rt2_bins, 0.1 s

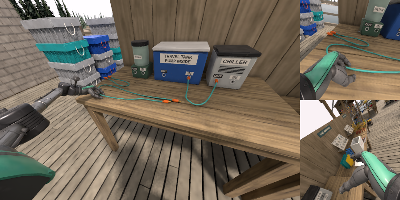R 329 -398 529, 92 -1 -39, -5 -100 -7, 96, tips 15 -12 123, 21 106 124, 4 106 125, -13 107 122, -28 104 102. L 590 587 13, 25 -64 -73, -93 -37 1, 19, tips 16 -24 124, 15 -71 124, 7 -44 73, -10 -41 64, -22 -40 57. Base. Head 20 30. Camera 155 31 425, 73 30 -62, 34 -94 -6

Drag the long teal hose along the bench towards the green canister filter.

0 128 128 128 128 128 128 0 128 128 128 128 128 128 128 128 128 128 128 128 128 128 128 128 128 128 128 128 128 232 129 119 126 129 137 127 128 129 127 128 128 126 128 128 127 128 128 128 128 128
